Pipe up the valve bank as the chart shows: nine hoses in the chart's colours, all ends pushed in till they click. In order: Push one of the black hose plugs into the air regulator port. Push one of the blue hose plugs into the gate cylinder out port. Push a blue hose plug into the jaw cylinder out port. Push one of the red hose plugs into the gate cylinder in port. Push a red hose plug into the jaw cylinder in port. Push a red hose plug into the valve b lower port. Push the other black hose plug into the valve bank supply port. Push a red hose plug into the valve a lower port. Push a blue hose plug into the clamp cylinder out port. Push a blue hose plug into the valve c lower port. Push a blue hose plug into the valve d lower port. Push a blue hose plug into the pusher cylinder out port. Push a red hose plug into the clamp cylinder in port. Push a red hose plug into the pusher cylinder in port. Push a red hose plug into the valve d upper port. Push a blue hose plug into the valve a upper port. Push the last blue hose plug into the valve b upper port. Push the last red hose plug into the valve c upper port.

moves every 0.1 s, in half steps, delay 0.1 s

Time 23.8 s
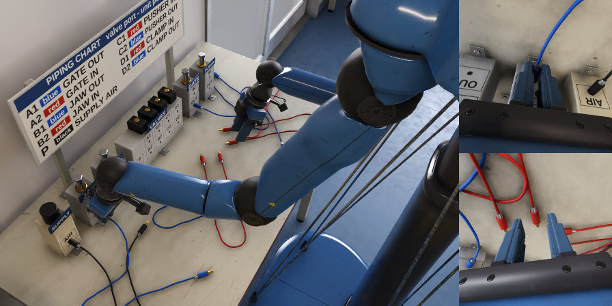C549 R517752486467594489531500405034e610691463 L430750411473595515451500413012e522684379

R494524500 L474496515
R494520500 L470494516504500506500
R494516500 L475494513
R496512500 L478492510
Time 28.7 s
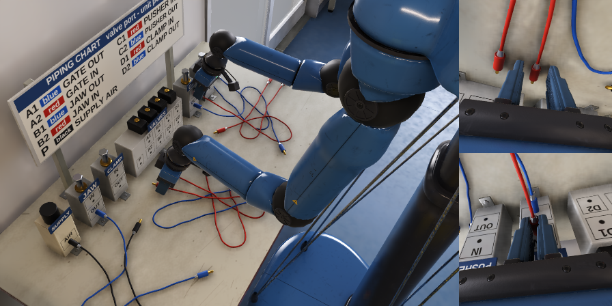C549 R487738515471594516451500413012e577685476 L464757441467594510470500405034e542689382

R499498502501500503500 L497504501
R500498500
L500500500500500500473
hold
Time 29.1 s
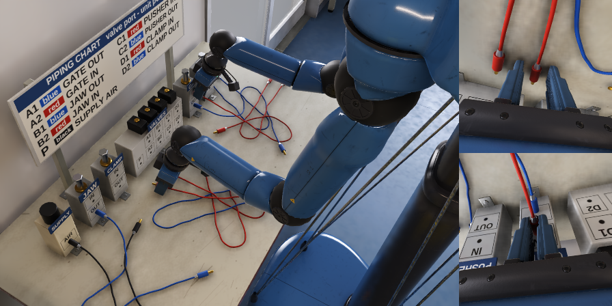C549 R487738515471594516451500413012e578685476 L463758441467594510470500405034e541689382

hold
hold
hold
hold
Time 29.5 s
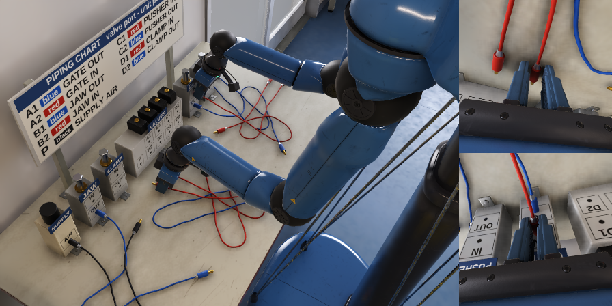C549 R487738515470594517451500413012e578685476 L464758441467594510470500405014e541689382

hold
hold
hold
hold
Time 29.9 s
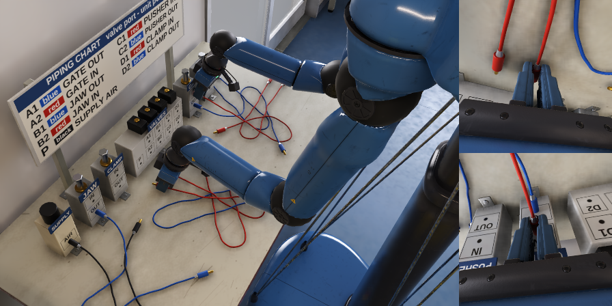C549 R487738515470594517451500413012e578685476 L464758441467594510470500405012e541689382

R499500502500500500522 L500484500
L500466500
L497446497
R502496501 L493434491500502500500
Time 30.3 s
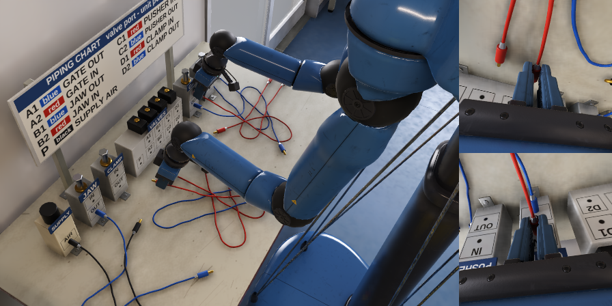C549 R486738515470594516451500413026e578685476 L463751441467594511470500405012e542689381

R511480494 L484434476498504499500
R519460480 L472442462498506499500
R517454449 L462454450500508500500
R508460419 L457464443500510500500
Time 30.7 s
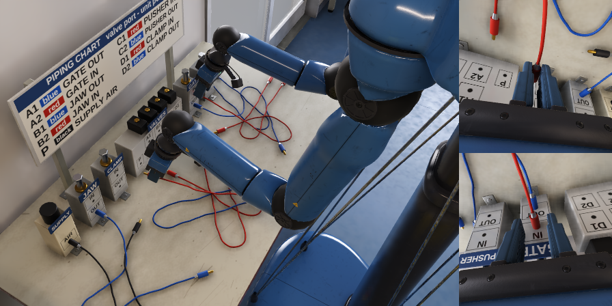C549 R489732512470594517451500413034e580686475 L459739435468594511466500406012e542689380

R488488398 L455470440500510500500
R471514388 L454472440500510500500
R463526385 L454474440500510500500
R463528385500502500500 L453474441500510500500
